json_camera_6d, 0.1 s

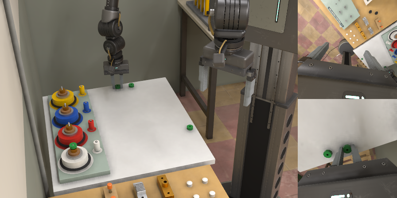R -143 -62 1985, 3 84 55, -100 7 -6, 24. L 188 -16 1067, 3 84 54, -80 -31 51, 110. Base. Camera 1041, -3 -84 -54
{"right": {"position": [-0.143, -0.062, 1.985], "rotation": [0.088, 0.544, -0.834, -0.996, 0.073, -0.058], "gripper": 0.024}, "left": {"position": [0.188, -0.016, 1.067], "rotation": [-0.596, 0.450, -0.665, -0.802, -0.308, 0.511], "gripper": 0.110}, "base": [0.000, 0.000, 0.000]}

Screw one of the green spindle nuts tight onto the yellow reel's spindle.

{"right": {"position": [-0.144, -0.065, 1.982], "rotation": [0.088, 0.544, -0.834, -0.996, 0.072, -0.058], "gripper": 0.012}, "left": {"position": [0.187, -0.015, 1.067], "rotation": [-0.596, 0.450, -0.665, -0.802, -0.308, 0.511], "gripper": 0.110}, "base": [0.000, 0.000, 0.000]}
